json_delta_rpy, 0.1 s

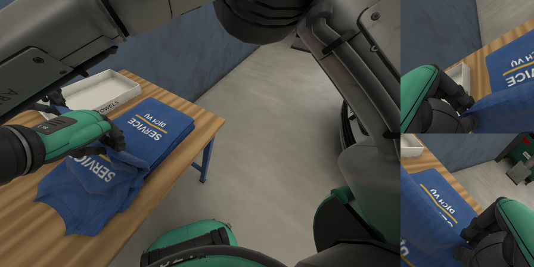R 362 127 189, 18 -10 -98, 85 -49 21, 1, tips 19 35 124, 21 53 126, 3 49 126, -13 47 122, -28 49 109. L 520 266 191, 17 -12 -98, -78 58 -21, 3, tips 14 -34 124, 22 -51 126, 3 -52 126, -13 -49 122, -28 -49 110. Base. Head -15 42. Camera 153 -21 447, 59 -19 -78, -26 -97 4

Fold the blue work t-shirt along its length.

{"right": {"position": {"x": 2.8, "y": -3.2, "z": -1.7}, "rotation": {"roll": 0.0, "pitch": 0.2, "yaw": 0.0}, "grip": 0.00}, "left": {"position": {"x": 2.8, "y": -3.1, "z": -1.7}, "rotation": {"roll": 0.3, "pitch": 0.2, "yaw": 0.0}, "grip": 0.00}}
